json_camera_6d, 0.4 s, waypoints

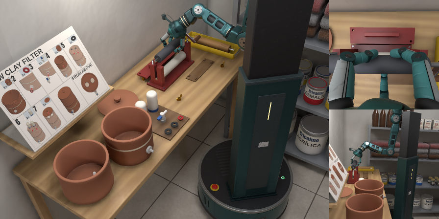R 25 -327 1930, -33 51 79, 87 -17 47, 42, tips 0 -24 149, 21 12 149, -35 20 153. Base. Camera 2021, -6 -73 -68
{"arm": {"position": [0.025, -0.327, 1.930], "rotation": [-0.375, -0.843, 0.385, 0.865, -0.169, 0.472], "gripper": 0.042, "thumb": [0.000, -0.024, 0.149], "index": [0.021, 0.012, 0.149], "middle": [-0.035, 0.020, 0.153]}, "base": [0.000, 0.000, 0.000]}

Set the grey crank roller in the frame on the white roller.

{"arm": {"position": [0.027, -0.322, 1.934], "rotation": [-0.374, -0.847, 0.377, 0.864, -0.170, 0.473], "gripper": 0.028, "thumb": [0.000, -0.011, 0.143], "index": [0.003, 0.002, 0.140], "middle": [-0.001, 0.001, 0.138]}, "base": [0.000, 0.000, 0.000]}
